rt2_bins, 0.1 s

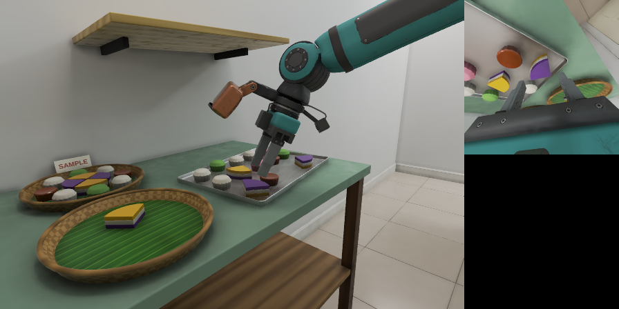R 550 265 68, 22 37 -90, -86 52 0, 67. Camera 144 637 241, 78 -57 -25, -60 -80 -4

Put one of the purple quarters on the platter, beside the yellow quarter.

0 128 127 128 128 128 128 100
